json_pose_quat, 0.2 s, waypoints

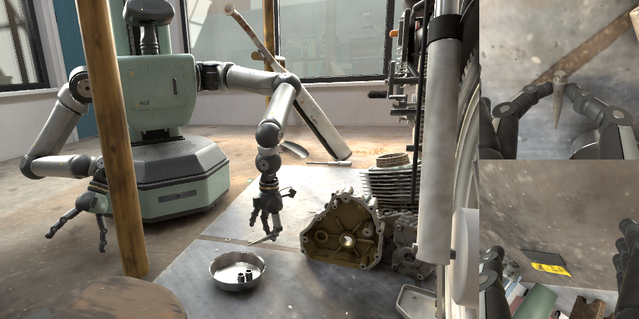R 379 -330 88, 33 -49 -81, 8 87 -49, 126, tips 0 -75 145, 23 74 147, 0 74 147, -23 74 147. L 560 216 47, 0 0 -100, 100 1 0, 11, tips 0 15 145, 23 -89 140, 0 -13 146, -23 -89 140. Camera 1386 -222 548, -89 37 -26, 40 91 -6
{"right": {"position": [0.379, -0.330, 0.088], "rotation": [0.172, -0.003, 0.951, -0.258], "gripper": 0.126, "thumb": [0.000, -0.075, 0.145], "index": [0.023, 0.074, 0.147], "middle": [0.000, 0.074, 0.147], "ring": [-0.023, 0.074, 0.147]}, "left": {"position": [0.560, 0.216, 0.047], "rotation": [0.001, -0.705, -0.709, 0.001], "gripper": 0.011, "thumb": [0.000, 0.015, 0.145], "index": [0.023, -0.089, 0.140], "middle": [0.000, -0.013, 0.146], "ring": [-0.023, -0.089, 0.140]}}

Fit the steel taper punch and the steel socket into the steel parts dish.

{"left": {"position": [0.560, 0.216, 0.057], "rotation": [0.001, -0.706, -0.708, 0.001], "gripper": 0.001, "thumb": [0.000, 0.003, 0.140], "index": [0.023, -0.084, 0.143], "middle": [0.000, 0.006, 0.138], "ring": [-0.023, -0.084, 0.143]}}
